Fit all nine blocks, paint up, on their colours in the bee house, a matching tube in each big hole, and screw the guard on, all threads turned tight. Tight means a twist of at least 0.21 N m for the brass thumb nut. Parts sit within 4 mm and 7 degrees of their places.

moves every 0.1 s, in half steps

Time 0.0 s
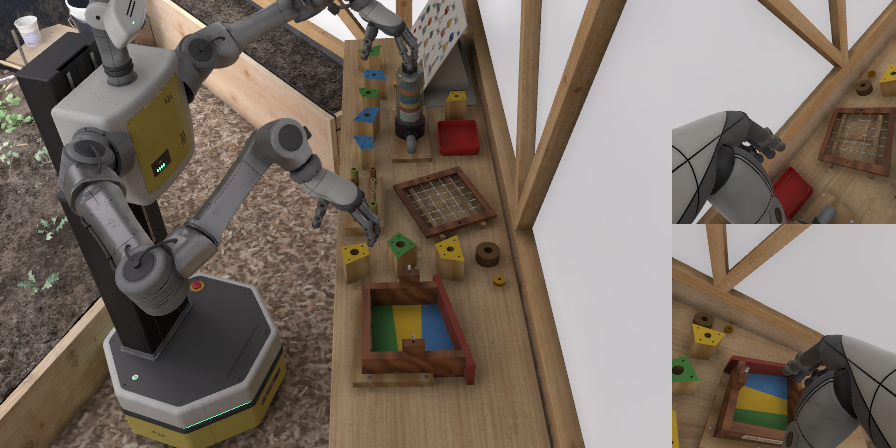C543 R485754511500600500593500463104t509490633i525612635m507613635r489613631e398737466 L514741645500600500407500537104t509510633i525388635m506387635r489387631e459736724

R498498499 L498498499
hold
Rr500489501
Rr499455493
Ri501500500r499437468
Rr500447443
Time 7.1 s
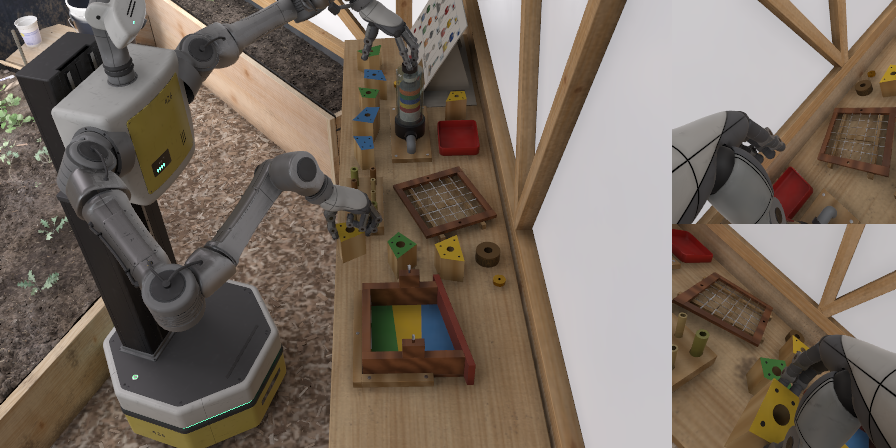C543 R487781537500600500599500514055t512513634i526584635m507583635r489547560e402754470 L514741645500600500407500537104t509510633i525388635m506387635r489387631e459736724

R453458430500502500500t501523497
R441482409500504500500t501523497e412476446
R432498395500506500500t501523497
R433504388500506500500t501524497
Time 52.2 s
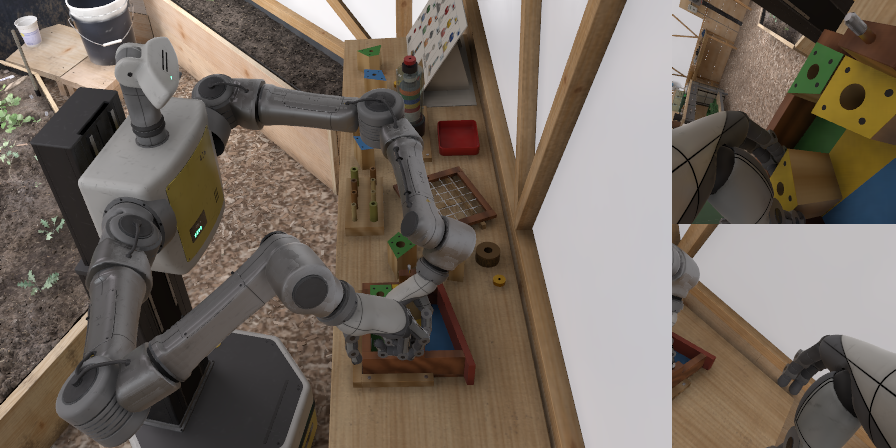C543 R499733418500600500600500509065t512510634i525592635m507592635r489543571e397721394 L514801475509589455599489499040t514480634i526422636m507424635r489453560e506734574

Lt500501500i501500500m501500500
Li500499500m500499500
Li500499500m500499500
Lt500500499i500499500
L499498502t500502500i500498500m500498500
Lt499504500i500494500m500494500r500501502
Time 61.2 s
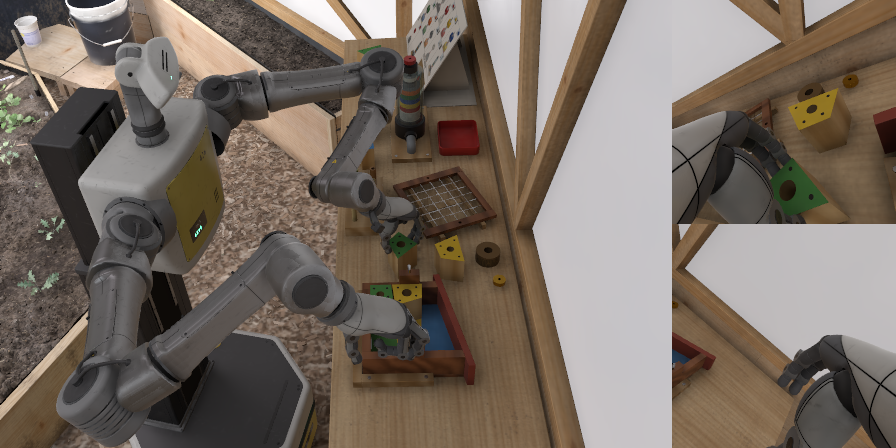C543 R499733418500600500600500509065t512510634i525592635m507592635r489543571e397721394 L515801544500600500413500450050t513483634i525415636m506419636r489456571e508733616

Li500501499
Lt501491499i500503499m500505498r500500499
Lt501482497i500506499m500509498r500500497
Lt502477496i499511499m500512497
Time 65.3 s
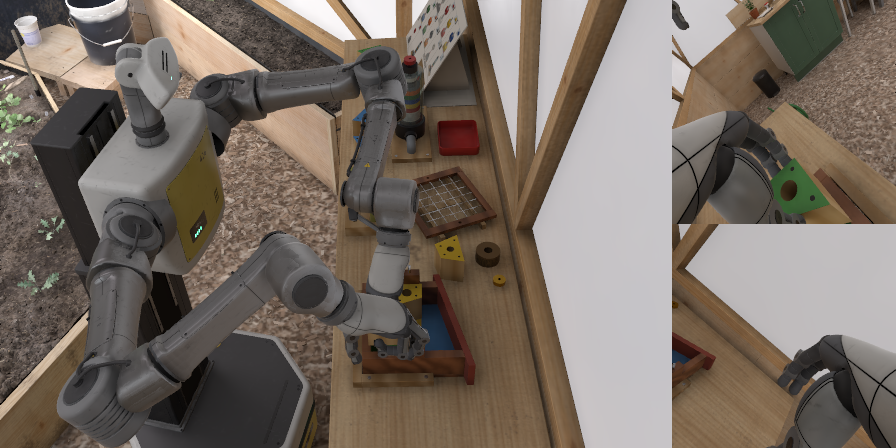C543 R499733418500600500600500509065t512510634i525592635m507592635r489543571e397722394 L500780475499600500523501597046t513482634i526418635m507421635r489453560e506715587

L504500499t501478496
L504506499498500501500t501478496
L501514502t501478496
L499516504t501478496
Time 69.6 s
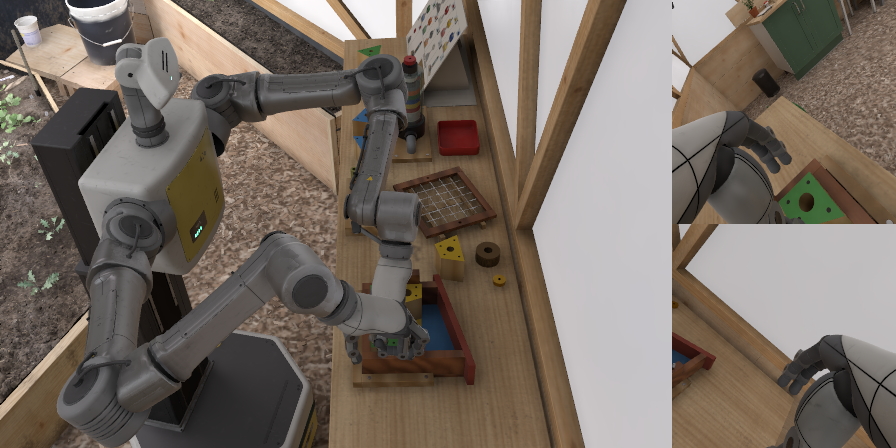C543 R499733418500600500600500509065t512510634i525592635m507592635r489543571e397722394 L501787475499600499523501597058t512487634i526412636m507412635r489457571e507720586

hold
hold
hold
L497474503t499503500i500497500m500496500
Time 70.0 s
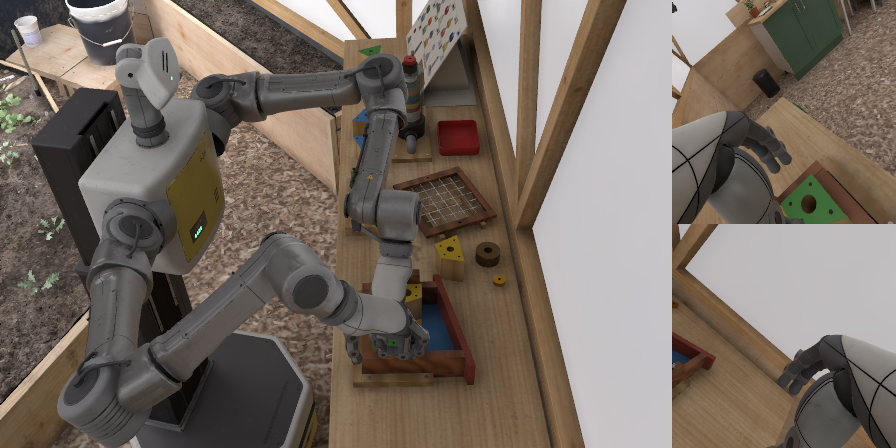C543 R499733418500600500600500509065t512510634i525592635m507592635r489543571e397722394 L501787475499600499523501597058t512487634i526412636m507412635r489457571e507719586

L497448503t499506500i500494500m500493500
L499420502
L499406502e490454501
L499396502
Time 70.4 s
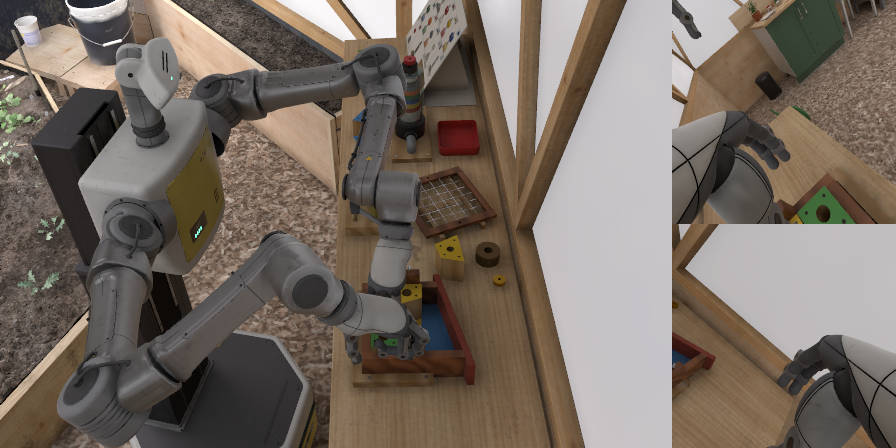C543 R499733418500600500600500509065t512510634i525592635m507592635r489543571e397722394 L501772475499600499523502597070t512492634i526406636m507406635r489457571e506712587

L499394502
L500394506
L501398512500496500500e485452500
L506414529500490500500e487452518
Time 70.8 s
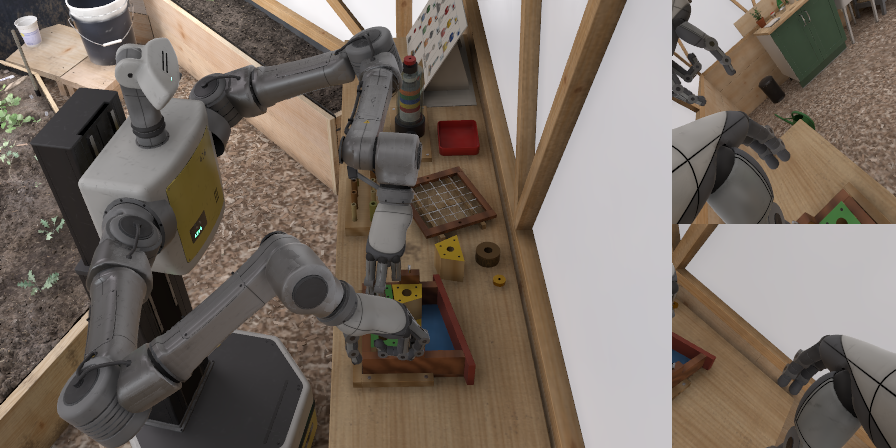C543 R499733418500600500600500509065t512510634i525592635m507592635r489543571e397722394 L501751475499600499522501597070t512492634i526406636m507405635r489457571e503702588

L510434549500482500500e489458543
L518462578500472500500e492468575
L527484602501464502500e489470599
L532496620501458502500
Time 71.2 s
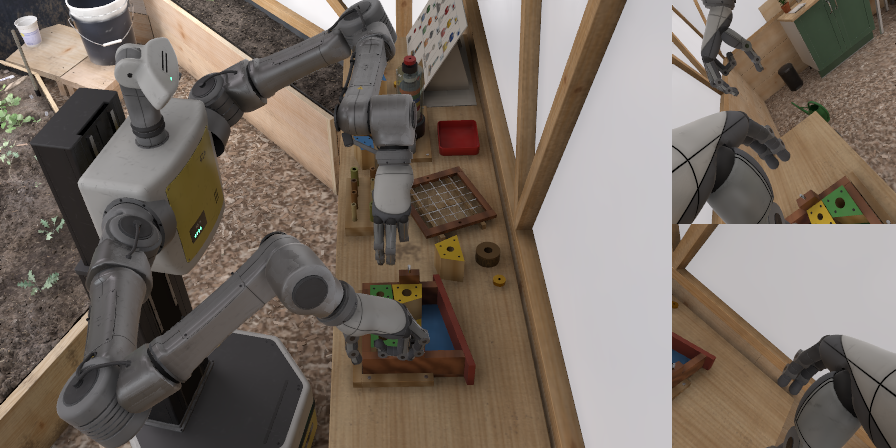C543 R499733418500600501600500509065t512510634i525592635m507592635r489543571e397722394 L505742490499600498504502600070t512492634i526406636m507405635r489457571e500693604

L534500626502456499500
L534500627502454499500
L534500627502454501500e463488610
L534502627502454501500e457492606
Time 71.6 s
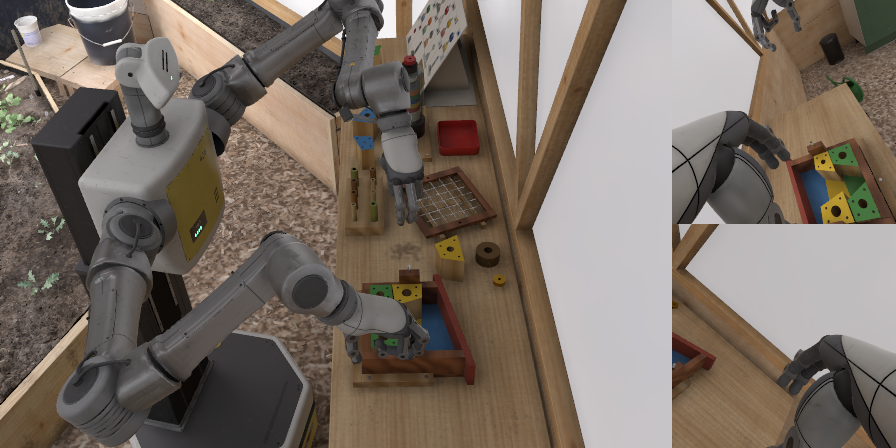C543 R499733418500600501600500509065t512510634i525592635m507592635r489543571e397722394 L511742512500600498475501597070t512492634i526406636m507405635r489457571e494690629

L535502629502454499500e454498601
L535502629502454499500e451506597
L535500629502454501500e449508590
L537500629502454501500e447512584
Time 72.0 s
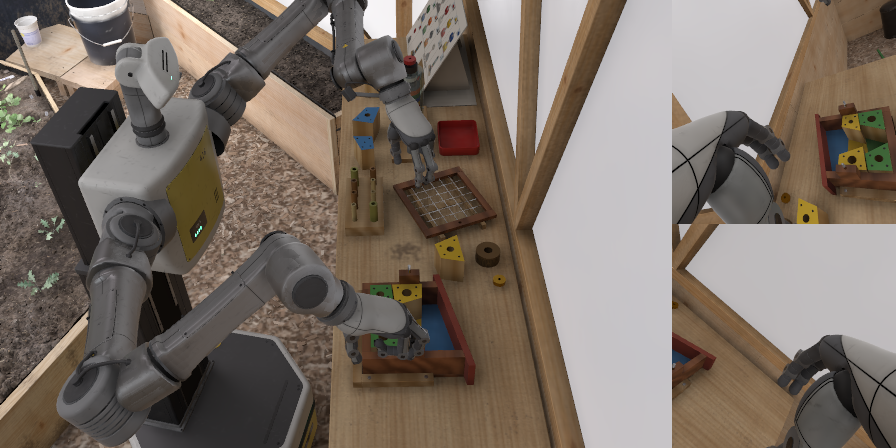C543 R499733418500600501600500509065t512510634i525592635m507592635r489543571e397722394 L520743542499600498441501581070t512492634i526406636m507405635r489457571e483690650

L537500629502454499500e445514578
L535502629502454499500e445516570
L535502629502454501500
L537500629502454501500
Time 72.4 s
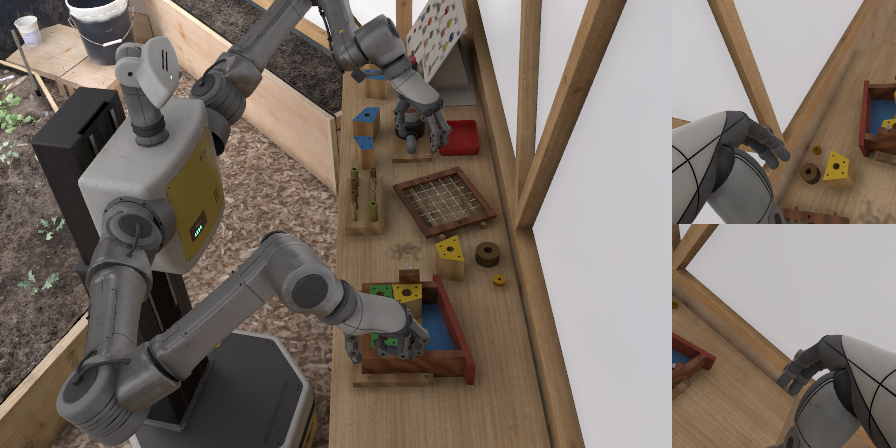C543 R499733418500600501600500509065t512510634i525592635m507592635r489543571e397722394 L527743569499600498418501557070t512492634i526406636m507405635r489457571e470694667

L537502629502454499500
L534502627504454499500
L531500629504454501500
L523500631502452501500
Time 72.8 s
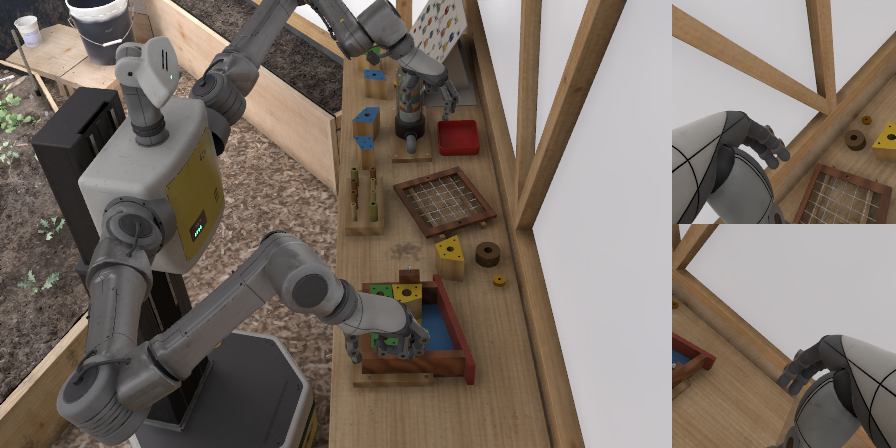C543 R499733418500600500600500509065t512510634i525592635m507592635r489543571e397722394 L534744595499600499404500527070t512492634i526406636m507405635r489457571e459699677

L517500632502452499500
L509500635502452499500
L503500634502452499500
L494500633502452501500
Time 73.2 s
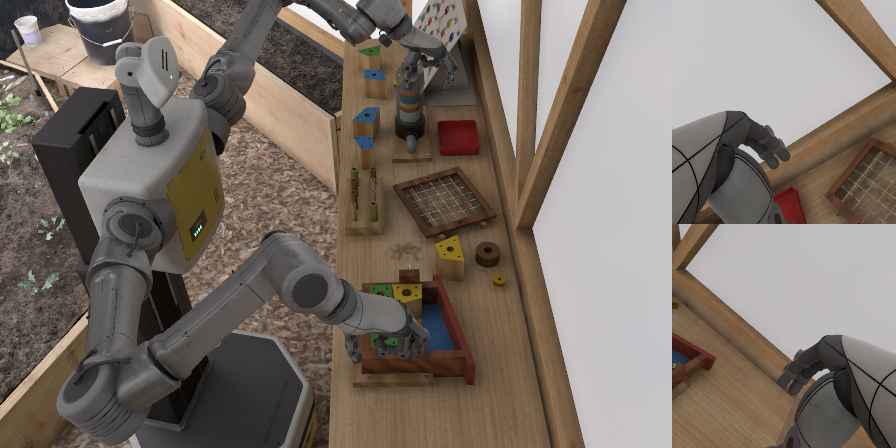C543 R499733418500600500600500509065t512510634i525592635m507592635r489543571e397722394 L536744623500600498400500493070t512492634i526406636m507405635r489457571e446703685

L486500633504452501500
L479500631504452501500
L473502631502454501500
L470500629502454501500e451520518
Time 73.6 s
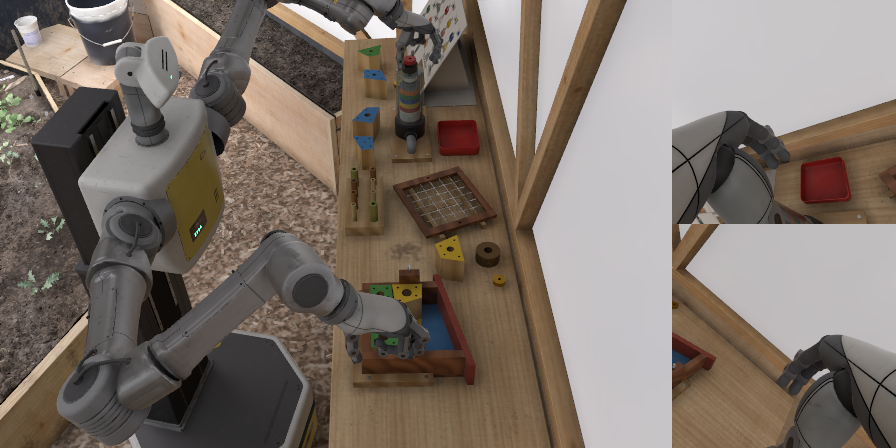C543 R499733418500600500600500509065t512510634i525592635m507592635r489543571e397722394 L532744650500600498408499460070t512492634i526406636m507405635r489457571e434706690

L468500630502454501500
L468500630502454501500
L468502630502452501500
L468500630502452501500
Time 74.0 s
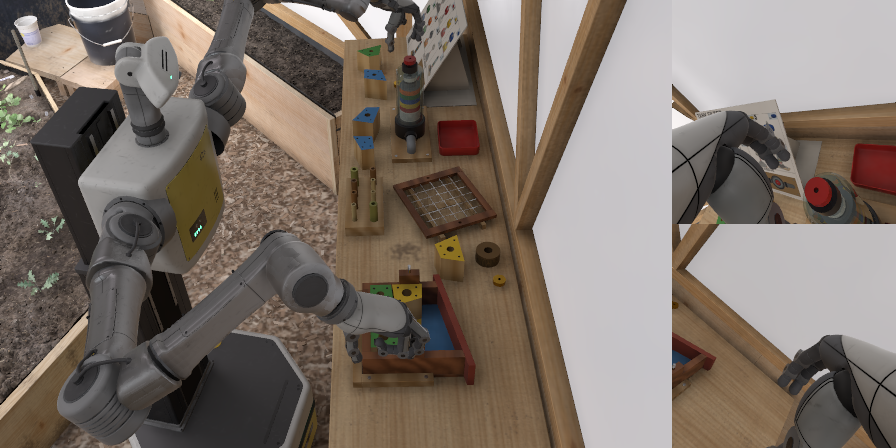C543 R499733418500600500600500509065t512510634i525592635m507592635r489543571e397722394 L526745677500600498427499432070t512492634i526406636m507405635r489457571e424710693

L468500630502454501500e476508505
L468498630502454501500e487510504
L468500630502454501500
L468500628502454501500
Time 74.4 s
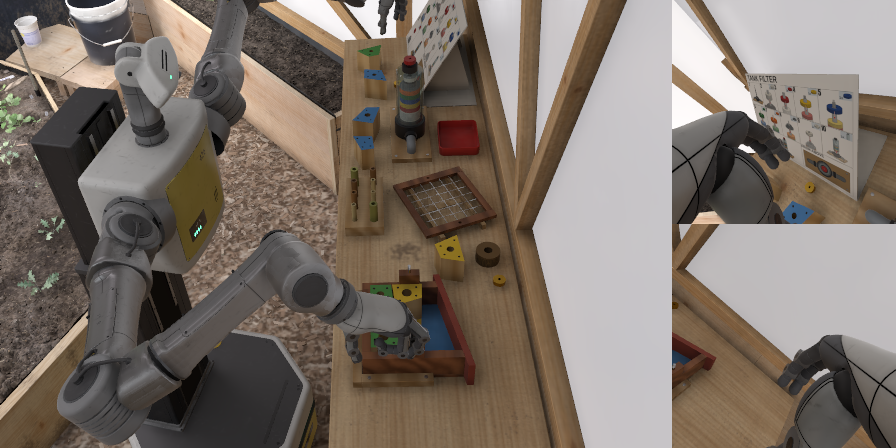C543 R499733418500600500600500509065t512510634i525592635m507592635r489543571e397722394 L519745703500600498453498412070t512492634i526406636m507405635r489457571e419712693

L468500628504452501500
L468498628504452499500
L468498630502454499500
L468500630502454501500
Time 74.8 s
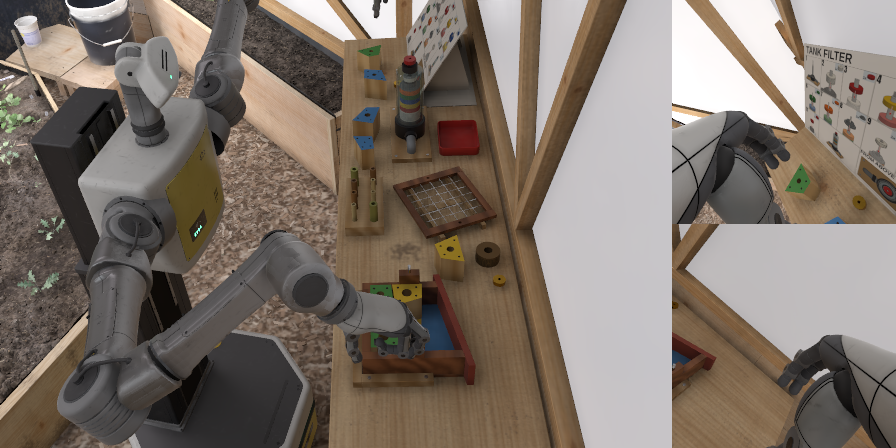C543 R499733418500600500600500509065t512510634i525592635m507592635r489543571e397722394 L513746730501600498486499401070t512492634i526406636m507405635r489457571e420710693

L469502625502454501500
L472508612502460501500
L477518594504466501500
L484540567504476501500
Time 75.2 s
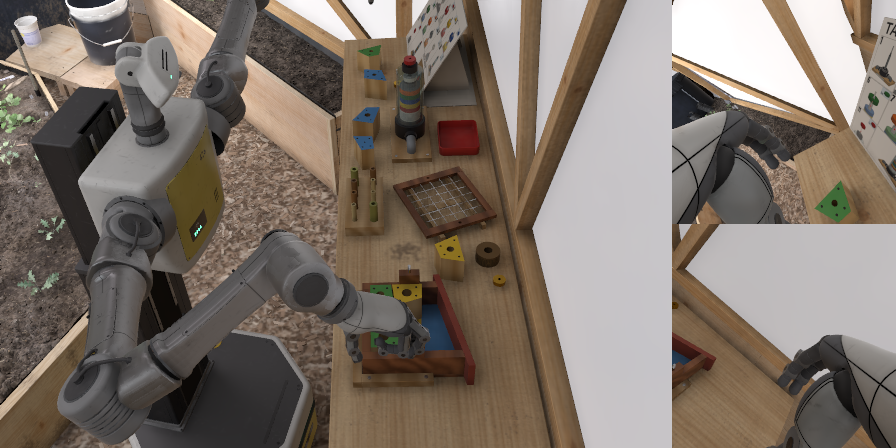C543 R499733418500600500600500509065t512510634i525592635m507592635r489543571e397722394 L507748754500600499515499401070t512492634i526406636m507405635r489457571e429708692

L489562541504484499500
L495572518502492499500
L497572505
L500570500
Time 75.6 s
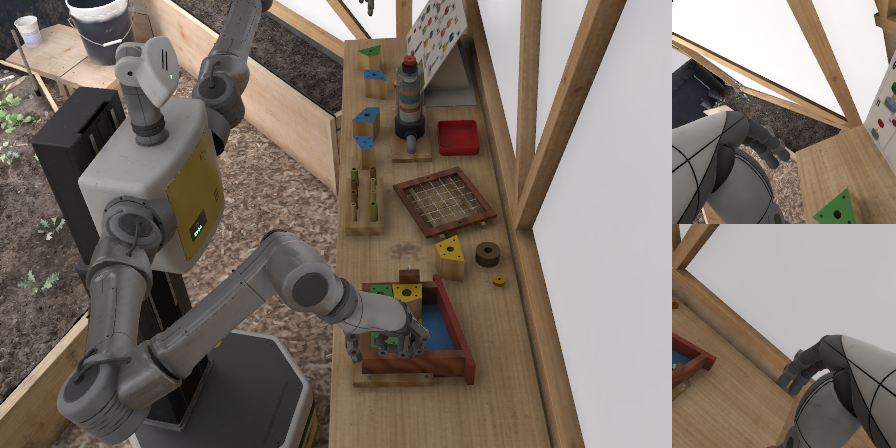C543 R499733418500600500600500509065t512510634i525592635m507592635r489543571e397722394 L506763760500600499522499403070t512492634i526406636m507405635r489457571e432709691

L499568498
L498566499
L498566499
L498566499
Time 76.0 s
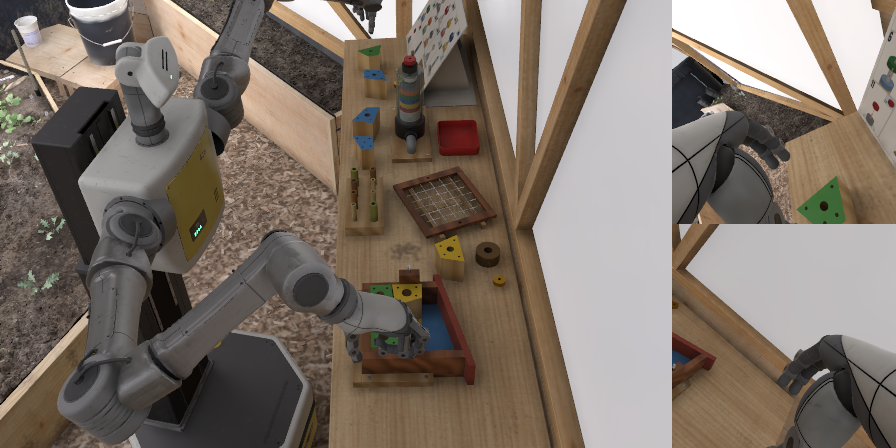C543 R499733418500600500600500509065t512510634i525592635m507592635r489543571e397722394 L506778760500600500522500402070t512492634i526406636m507405635r489457571e434710691

L498564499
L498556499
L498544499
L498524499
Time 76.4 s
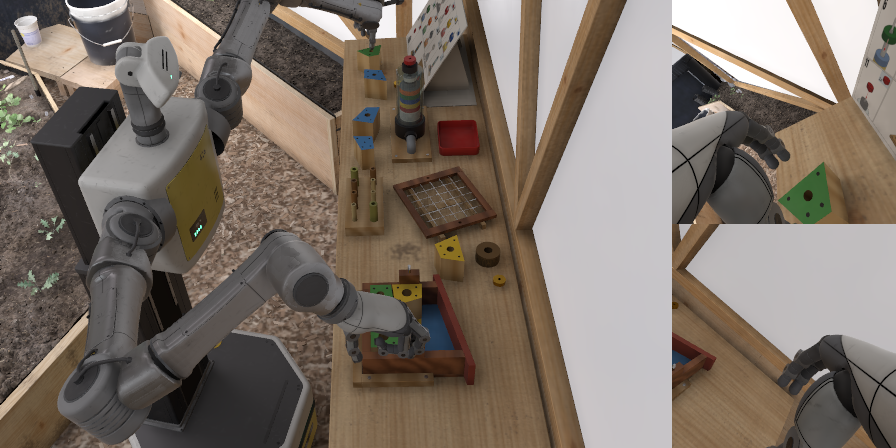C543 R499733418500600500600500509065t512510634i525592635m507592635r489543571e397722394 L506790760500600500522500402070t512492634i526406636m507405635r489457571e437711690

hold
hold
L498496499
hold
hold
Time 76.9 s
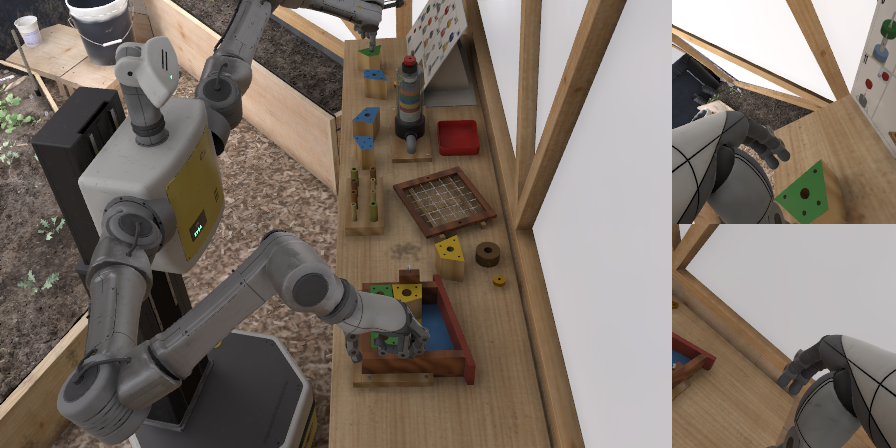C543 R499733418500600500600500509065t512510634i525592635m507592635r489543571e397722394 L506791760500600500522500402070t512492634i526406636m507405635r489457571e438711690

L499496496
hold
hold
hold
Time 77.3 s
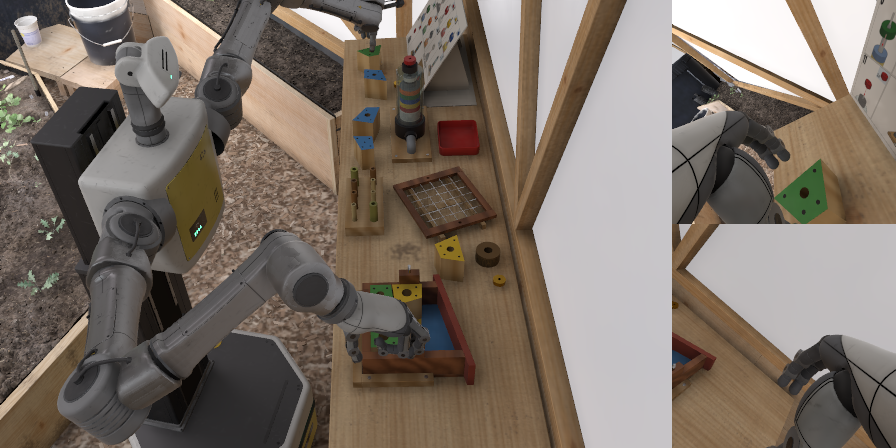C543 R499733418500600500600500509065t512510634i525592635m507592635r489543571e397722394 L506791760500600500522500402070t512492634i526406636m507405635r489457571e438711690

L501508502500494500500
L504520505500490500500
L504532505500490500500
L501534504502494499500
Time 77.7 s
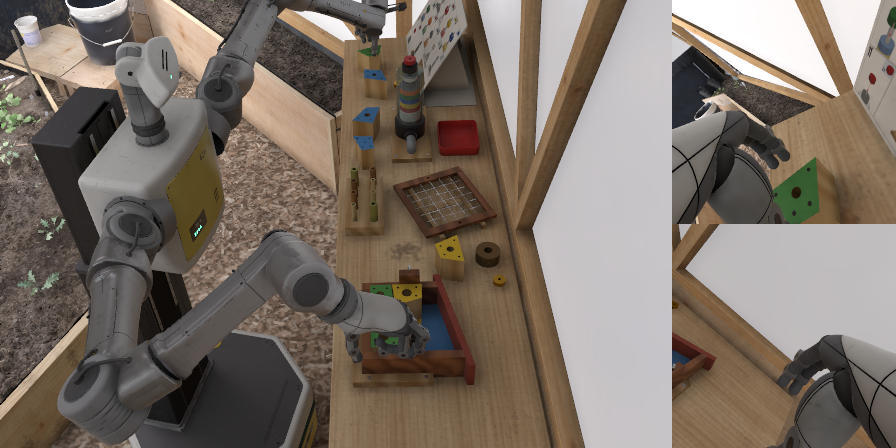C543 R499733418500600500600500509065t512510634i525592635m507592635r489543571e397722394 L507797761500600499528499404070t512492634i526406636m507405635r489457571e442713689

L498530501
L496520499
L498510499
hold
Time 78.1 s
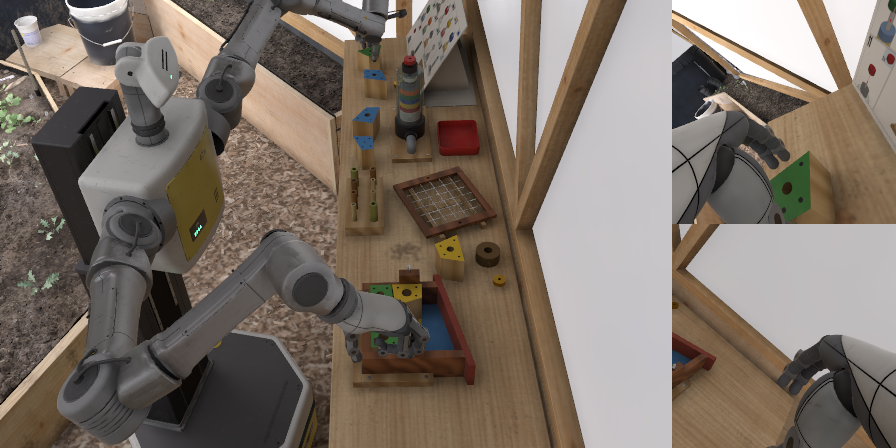C543 R499733418500600500600500509065t512510634i525592635m507592635r489543571e397722394 L507801761500600500528500404070t512492634i526406636m507405635r489457571e445714689

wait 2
Lt500498500i500501500m500502500
Lt501494500i500504500m500505500
Lm500505500
Li500505500m500505500
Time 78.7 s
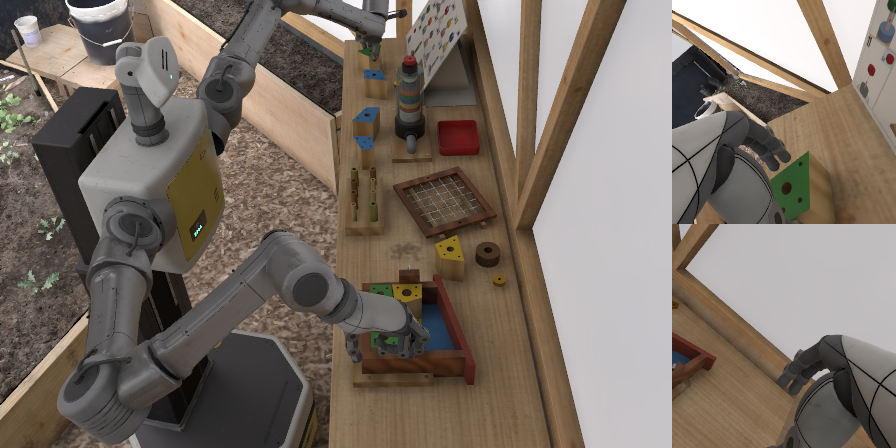C543 R499733418500600500600500509065t512510634i525592635m507592635r489543571e397722394 L507801761500600500528500404062t512488634i526409636m507410635r489457571e445715689

Lt501496500i500505500m500505500
Li500505500m500505500
Lt501496500i500505500m500505500
Lt500501500i500505500m500505500
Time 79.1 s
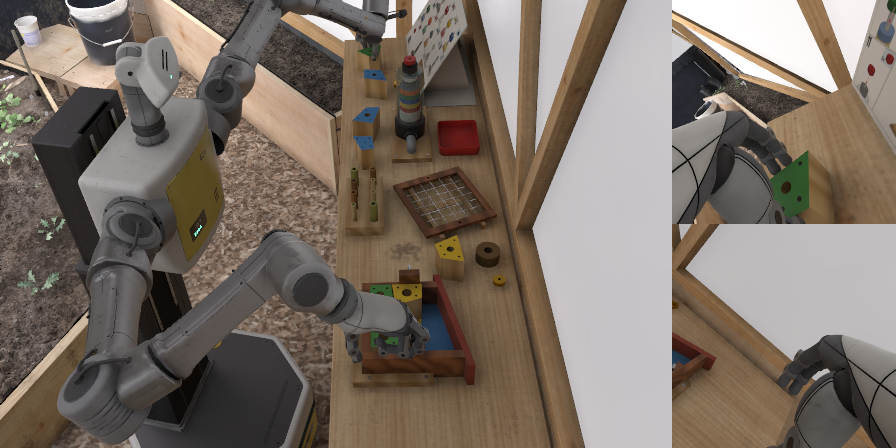C543 R499733418500600500600500509065t512510634i525592635m507592635r489543571e397722394 L507801761500600500528500404053t513485634i526415636m507415636r489457571e445715689

Li500505500m500505500
Li500505500m500505500
Li500506500m500505500
Li500506500m500506500
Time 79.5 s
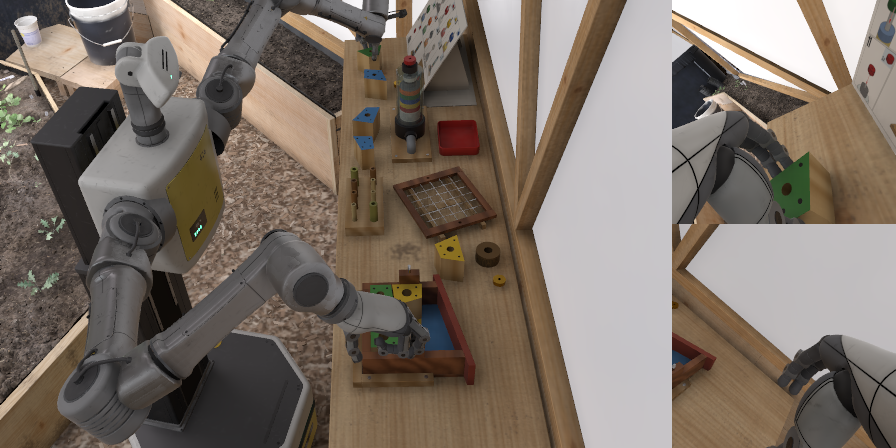C543 R499733418500600500600500509065t512510634i525592635m507592635r489543571e397722394 L507801761500600500528500404050t512487634i526420636m507421636r489457571e445715689

Lt501493499i500502499m500502499
Lt501483498i499504499m500504498r500500497
Lt502475496i499507498m500507497
Lt502477497i499510498m499510497r500500497
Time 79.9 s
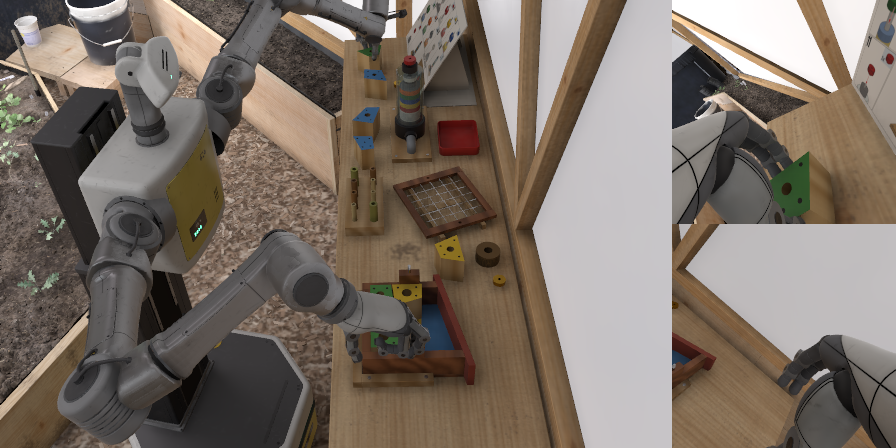C543 R499733418500600500600500509065t512510634i525592635m507592635r489543571e397722394 L507801761500600500528500404047t513484634i526421635m507422635r489457569e445715689

Lt502477497i499512498m499512497r500500497
Lt502477497r500500497
Lt502477496r500500497
Lt502476496r500499497
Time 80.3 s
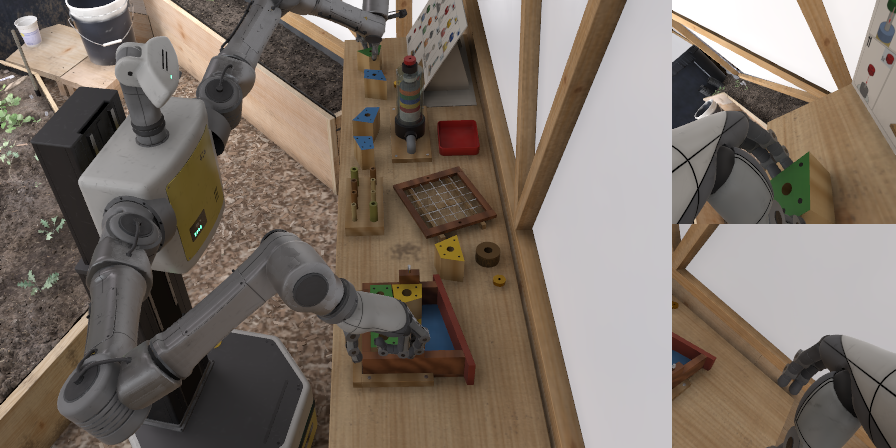C543 R499733418500600500600500509065t512510634i525592635m507592635r489543571e397722394 L507801761500600500528500404046t513484634i526421636m507422636r489457566e445715689

Lt502476496r500499497
L498494499t502476496r500499497
L498474499t501476496
L501446496t501476496r500499498
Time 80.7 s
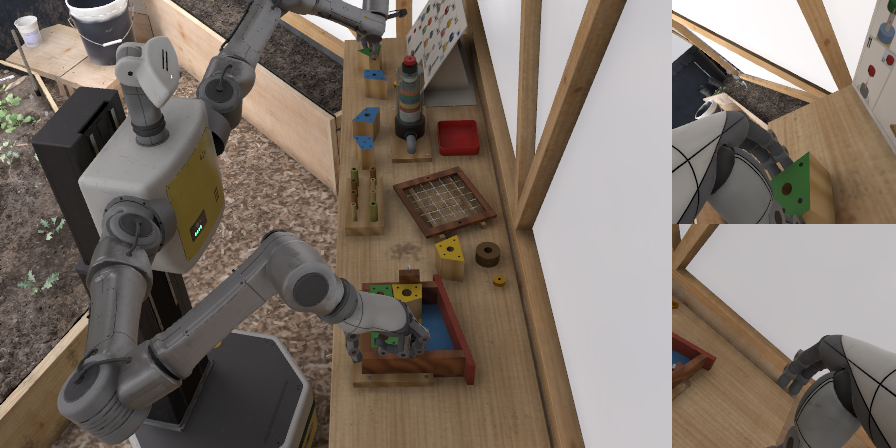C543 R499733418500600500600500509065t512510634i525592635m507592635r489543571e397722394 L507799761500600500528500404046t513484634i526421636m507422636r489455562e444714689

L505414488t501476496
L513390480t501476496r500499499
L521376471500502500500t501477495r500499499
L527374463500504500500t501477495
